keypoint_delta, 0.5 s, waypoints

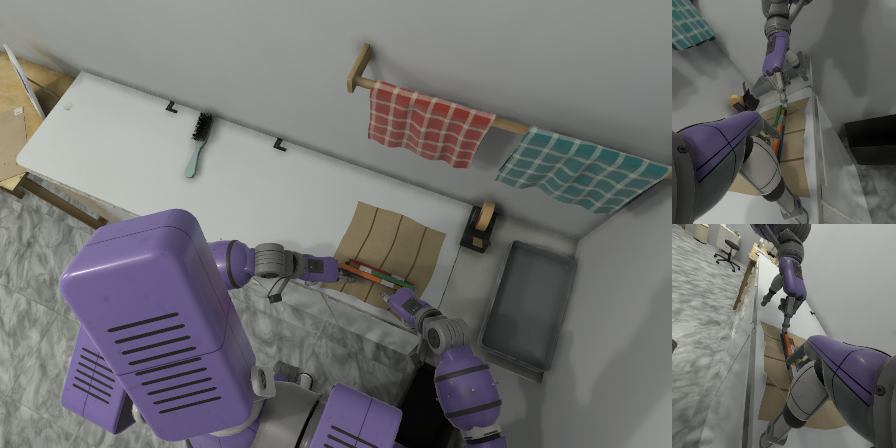R 68 1115 187, -5 100 6, -64 -8 76, 73, tips 14 -13 122, 17 105 124, 6 44 74, -10 41 66. L -109 1115 267, 8 100 2, -100 8 -4, 74, tips 14 14 122, 17 -107 123, 6 -43 74, -10 -40 66. Base. Camera 1965, -8 93 36, 100 8 0

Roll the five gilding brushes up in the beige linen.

R508501486474506518507488527t501501501i500501500m500500500r500500500 L486501492528505493513488526t502498500i499501500m500500500r500500500 B500500500
